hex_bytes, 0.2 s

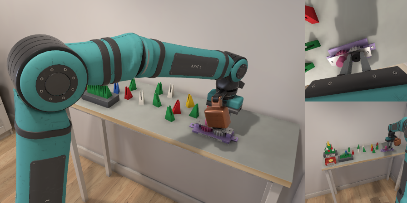R 243 537 726, 0 100 0, 82 0 -57, 24. Camera 587, 0 52 86, 100 1 0

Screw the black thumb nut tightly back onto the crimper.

8008008008008008ADE24
